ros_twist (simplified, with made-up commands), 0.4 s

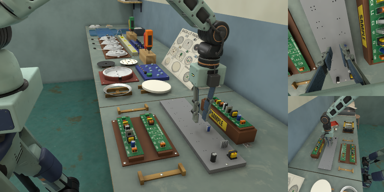R 627 -9 77, -1 0 -100, 100 5 -1, 25. Base. Camera 304 -591 467, 18 88 -45, 98 -20 0

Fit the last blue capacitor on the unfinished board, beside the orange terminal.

twist: {linear: {x: 0.063, y: -0.024, z: -0.036}, angular: {x: 0.00, y: 0.00, z: 0.00}}
gripper: {position: 0.025}
cmd_vel: {linear: {x: 0.000, y: 0.000}, angular: {z: 0.000}}
